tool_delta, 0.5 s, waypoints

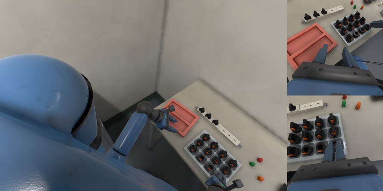R 372 771 69, 56 72 40, 59 0 -81, 11. L 168 706 313, 73 68 -8, -11 0 -99, 49. Base. Camera 1603, 0 80 59, 100 0 0

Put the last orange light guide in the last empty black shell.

R495500506500500500497 L500500500 B500500500
